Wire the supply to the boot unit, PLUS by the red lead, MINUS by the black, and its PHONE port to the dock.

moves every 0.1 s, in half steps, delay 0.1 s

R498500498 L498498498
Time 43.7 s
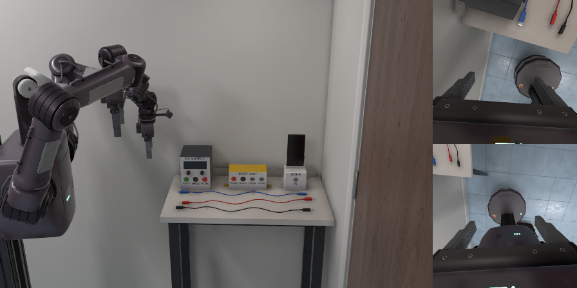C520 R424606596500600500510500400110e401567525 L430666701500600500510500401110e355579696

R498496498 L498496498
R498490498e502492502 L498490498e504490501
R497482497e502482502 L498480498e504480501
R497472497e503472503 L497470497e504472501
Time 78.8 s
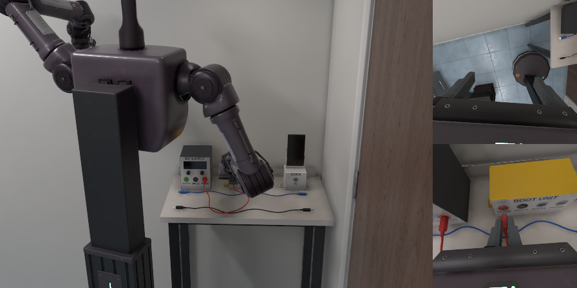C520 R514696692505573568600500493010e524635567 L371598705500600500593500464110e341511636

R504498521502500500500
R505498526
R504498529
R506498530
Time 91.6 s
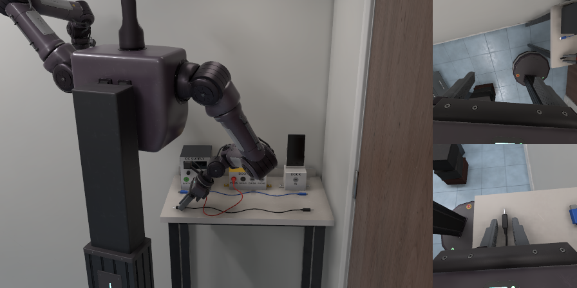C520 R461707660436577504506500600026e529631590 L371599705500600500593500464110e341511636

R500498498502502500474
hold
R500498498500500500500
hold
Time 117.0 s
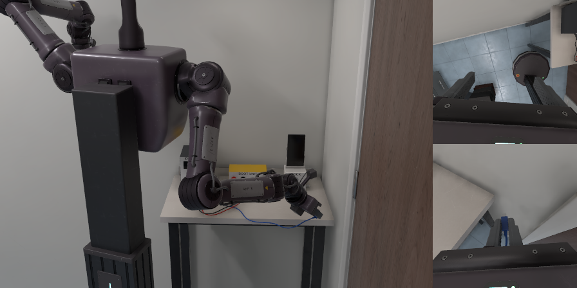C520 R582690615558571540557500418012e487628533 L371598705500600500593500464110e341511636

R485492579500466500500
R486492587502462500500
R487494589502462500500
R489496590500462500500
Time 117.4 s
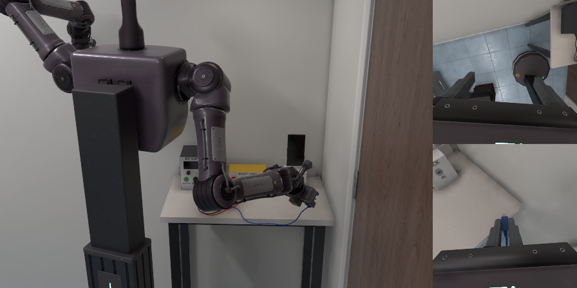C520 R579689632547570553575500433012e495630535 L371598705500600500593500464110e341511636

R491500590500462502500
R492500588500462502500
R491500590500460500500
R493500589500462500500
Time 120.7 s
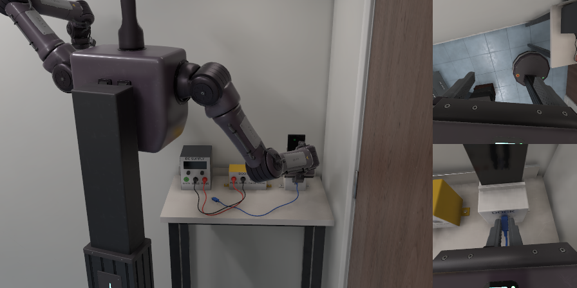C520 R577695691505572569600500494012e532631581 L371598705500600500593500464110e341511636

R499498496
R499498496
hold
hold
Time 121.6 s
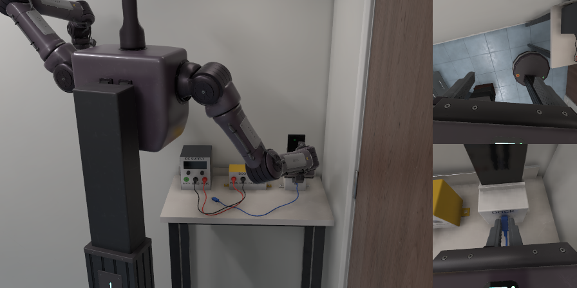C520 R577695691505571570600500493024e532631580 L371598705500600500593500464110e341511636

hold
hold
R498496498
R495480485
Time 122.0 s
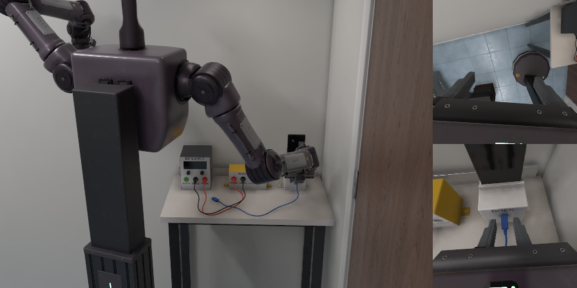C520 R577695690505571570600500493031e531631579 L371598705500600500593500464110e341511636

R491460467500498500500
R476448450500492500500
R458448438500486500500
R436462435498478502500
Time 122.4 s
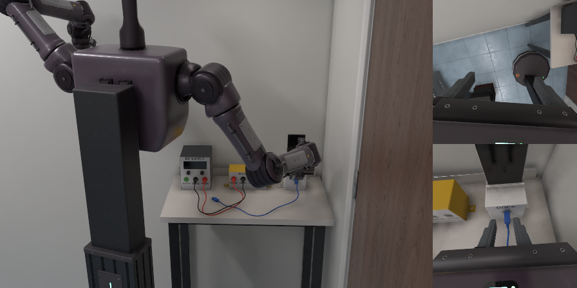C520 R574688684503571570600500496031e531631571 L371598705500600500593500464110e341511636

R417478437496470501500
R403490449496468499500
R394496461496468499500
R389502472496466501500
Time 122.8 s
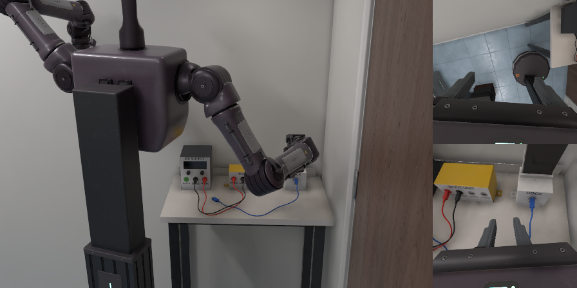C520 R554682670488573567598499518031e528630556 L372598705500600500593500464110e341511636

R388504478496466501500
R388506478498468500500e484506490
R390506481498470500500e481508494
R395508486496472499500
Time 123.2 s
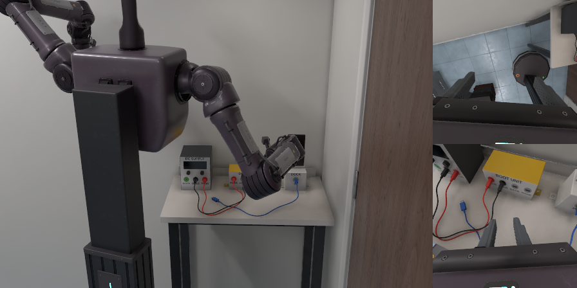C520 R533683666474575561592500539031e526630553 L371598705500600500593500464110e341511636

R401512493496474499500
R411518504498480500500
R424522512500486500500
R439526520500492500500
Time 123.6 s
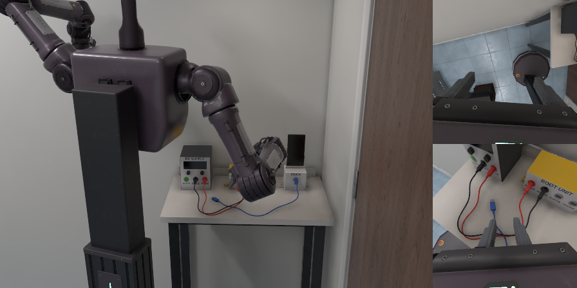C520 R509686666463576553582500557031e522633555 L371598705500600500593500464110e341511636

R448526524500494500500
R461524522
R472520519
R483510511
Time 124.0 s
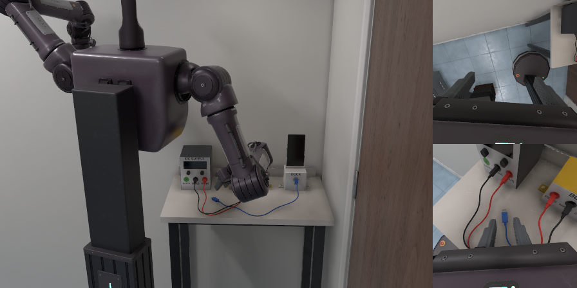C520 R498692671461577551580500560031e519636560 L371599705500600500593500464110e341511636

hold
hold
hold
hold
R500516502
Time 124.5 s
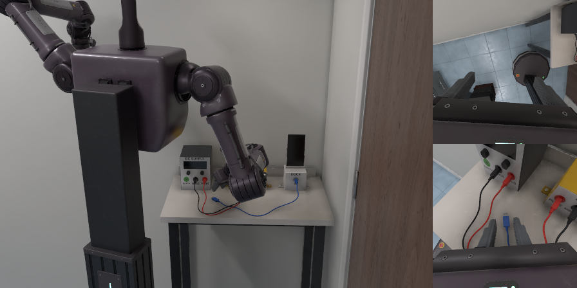C520 R497693672462577552580500560031e518636561 L371598705500600500593500464110e341511636

R497532505
R494538507
R496538507
R497536505
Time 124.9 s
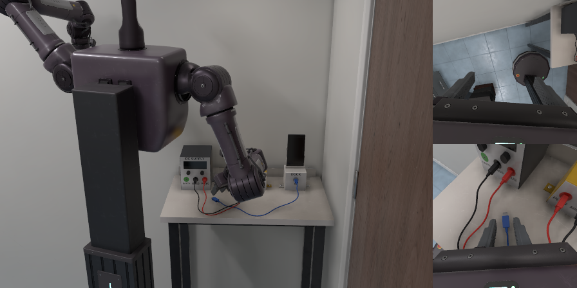C520 R496699674461576552580500560031e517637562 L371598705500600500593500464110e341511636

R497530503
R497522503
R497514503
hold
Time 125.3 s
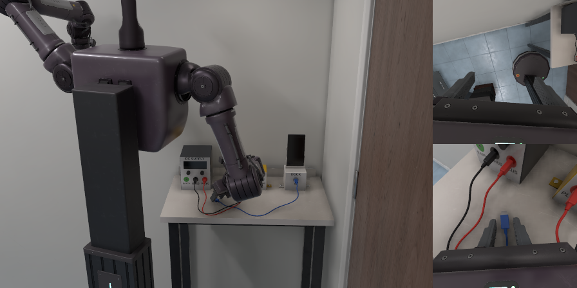C520 R495706675461576552580500560031e516638565 L371598705500600500593500464110e341511636

R500500498
R503500497500500500469
hold
hold
hold
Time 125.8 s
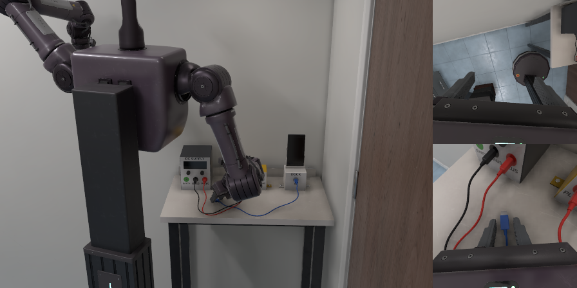C520 R495707675461576552580500560031e516638565 L371598705500600500593500464110e341511636

hold
hold
hold
hold
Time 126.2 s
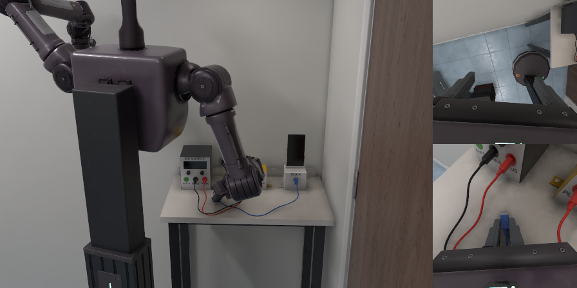C520 R495707675461577552580500560015e516638565 L371599705500600500593500464110e341511636

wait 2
R506474493500504500500e494500491
R513448486500508500500
R526430475500514500500
R540424464500518500500
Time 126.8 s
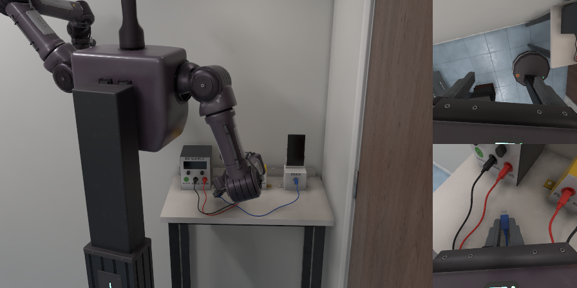C520 R499697673465577554584500555015e516637559 L371599705500600500593500464110e341511636

R561434456500524500500
R580452451500528500500
R596472453502530500500
R604488461502532500500e496482460
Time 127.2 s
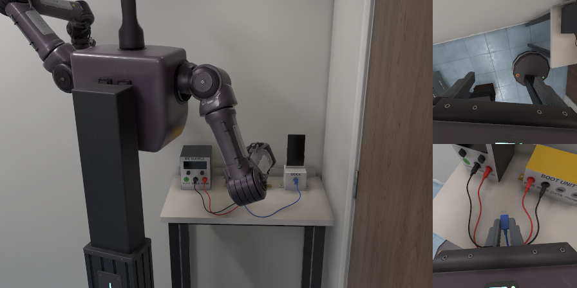C520 R515686663477577560593500536015e517631546 L371598705500600500593500464110e341511636

R605500475500532500500
R601506495500534500500
R581510533500536500500
R555514567500534498500
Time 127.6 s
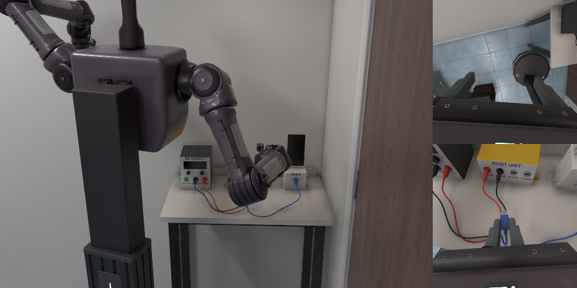C520 R535687661490576564599500515015e517630544 L371598705500600500593500464110e341511636

R532518582498530498500
R516522581500524500500
R506526567500514500500
R503528552500506498500
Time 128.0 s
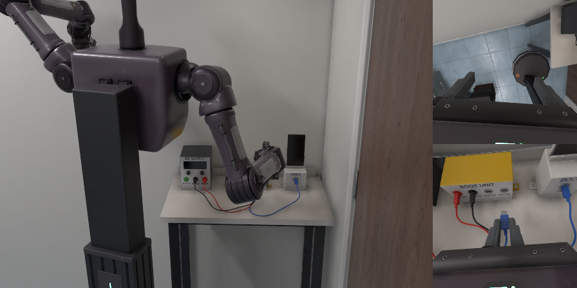C520 R541693680503577564600500494015e515637560 L371599705500600500593500464110e341511636

R501520541
R501510533
R500502518
hold
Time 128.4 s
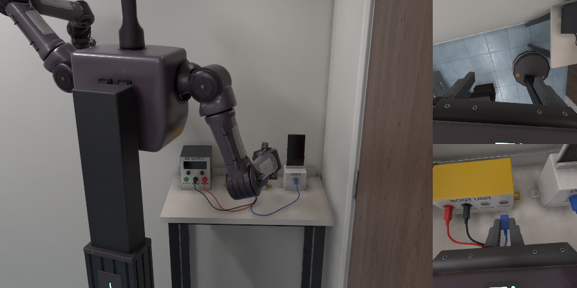C520 R542696687504577564600500493015e516638567 L371598705500600500593500464110e341511636

hold
hold
hold
R502498511
R504498521
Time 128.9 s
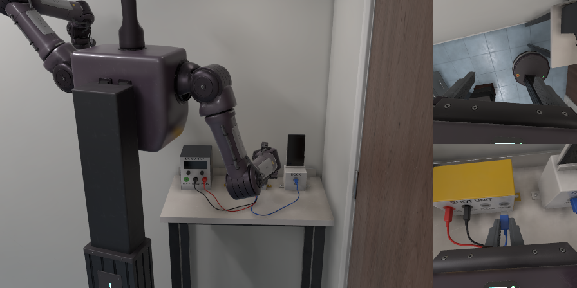C520 R542696688504577564600500493015e516638568 L371598705500600500593500464110e341511636

R504498521
R503498517
R501498513
R501498516
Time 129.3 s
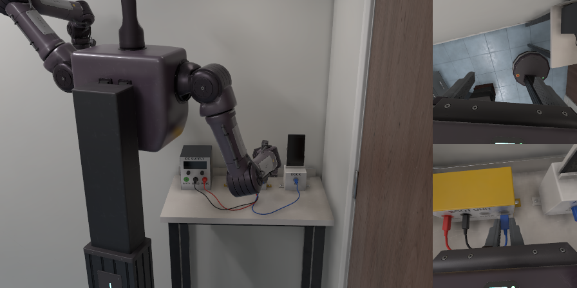C520 R542695692504577564600500493015e517638572 L371598705500600500593500464110e341511636

R502500521
R503500525
hold
hold
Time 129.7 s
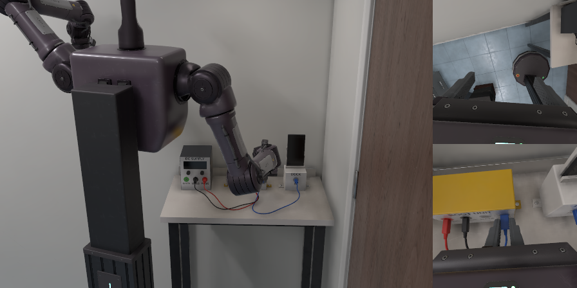C520 R542695693504578563600500493015e517638575 L371598704500600500593500464110e341511636

R503498517
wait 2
R502498521
R503498523
R503498525
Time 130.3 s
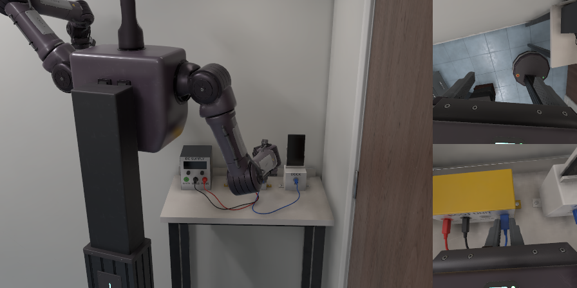C520 R542695693504578562600500493015e517638575 L371598704500600500593500464110e341511637

hold
hold
R503498517
R502498509
R500498502
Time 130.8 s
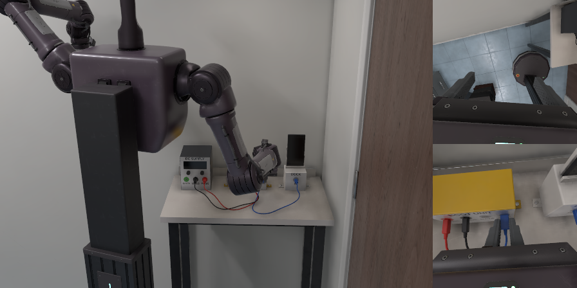C520 R542695693504578562600500493015e517638575 L371598704500600500593500464110e341511637

R499498496
R499498496
hold
hold
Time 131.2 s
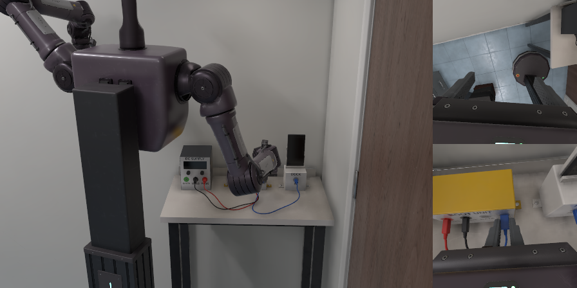C520 R542696693505577564600500493015e517638573 L371599705500600500593500464110e341511636

hold
R499498496500500500519
hold
hold
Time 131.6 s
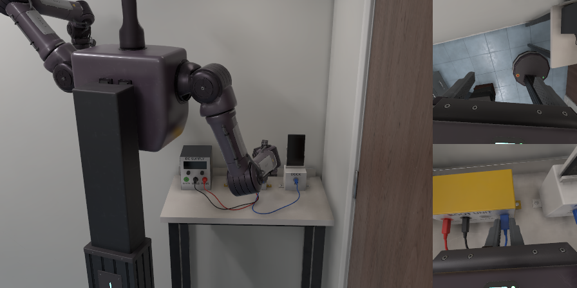C520 R542696693505577564600500493015e517638573 L371598705500600500593500464110e341511636

hold
hold
hold
R501496496
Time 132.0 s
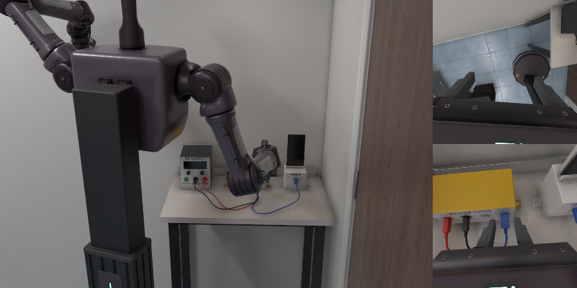C520 R542695692505577564600500493034e517638573 L371598705500600500593500464110e341511636

R501482486
R500464473
R499448459
R497440446502500500540
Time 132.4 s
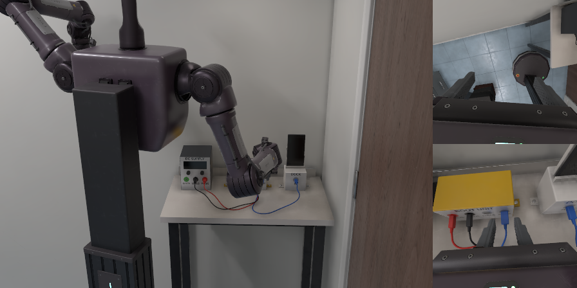C520 R542688687505577564600499493034e517638567 L371599705500600500593500464110e341511636

R496442434502500500540
R495446429500500500540
R496454432498500500540
R497460438500500502540e488492461
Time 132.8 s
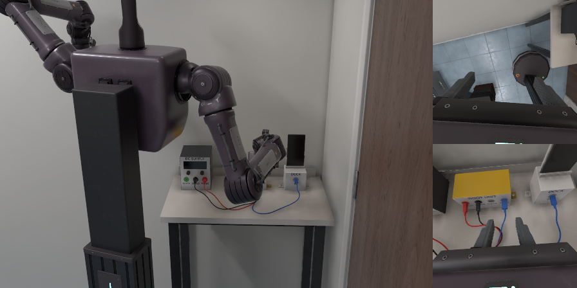C520 R541678674505576564600499493046e515636557 L371598705500600500593500464110e341511636

R498470453500500502540e488494469
R497478467500498500532e494494480
R498488481
hold
